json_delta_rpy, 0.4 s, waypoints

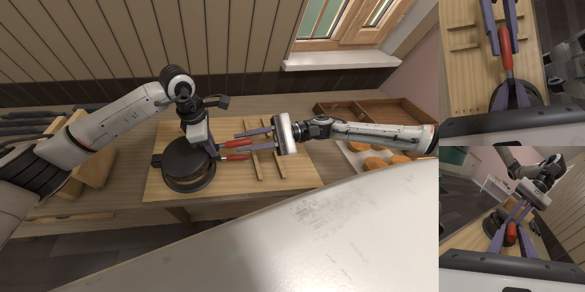R 395 -180 149, 24 95 -18, 86 -12 49, 34. L 415 -97 116, -6 -25 -97, -97 25 0, 18. Base. Head -19 54. Camera 140 -24 534, 56 -19 -81, -32 -95 0

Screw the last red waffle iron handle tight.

{"right": {"position": {"x": -0.7, "y": 0.8, "z": 0.1}, "rotation": {"roll": 1.5, "pitch": 7.6, "yaw": -1.4}, "grip": 0.16}, "left": {"position": {"x": 0.6, "y": 1.2, "z": 3.3}, "rotation": {"roll": -0.2, "pitch": 0.4, "yaw": 0.0}, "grip": 0.00}}
